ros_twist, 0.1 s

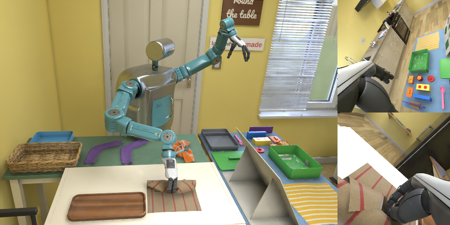R 573 -509 33, 2 -3 -100, 63 -78 3, 0, tips 16 43 124, 21 56 124, 3 50 125. L 467 322 476, 0 0 -100, -100 0 0, 96, tips 15 12 123, 21 -106 124, 4 -106 125. Base. Camera 1085 -1304 780, -52 76 -38, 81 58 5

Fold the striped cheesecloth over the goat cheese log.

right_twist: {linear: {x: 0.000, y: 0.000, z: 0.000}, angular: {x: 0.00, y: 0.00, z: 0.00}}
right_gripper: {position: 0.013}
right_thumb: {thumb_x: -0.008, thumb_y: -0.045, thumb_z: -0.003}
right_index: {index_x: 0.003, index_y: 0.026, index_z: 0.000}
right_middle: {middle_x: 0.006, middle_y: 0.028, middle_z: -0.004}
left_twist: {linear: {x: 0.000, y: 0.000, z: 0.000}, angular: {x: 0.00, y: 0.00, z: 0.00}}
left_gripper: {position: 0.096}
left_thumb: {thumb_x: 0.000, thumb_y: 0.000, thumb_z: 0.000}
left_index: {index_x: 0.000, index_y: 0.000, index_z: 0.000}
left_middle: {middle_x: 0.000, middle_y: 0.000, middle_z: 0.000}
cmd_vel: {linear: {x: 0.000, y: 0.000}, angular: {z: 0.00}}
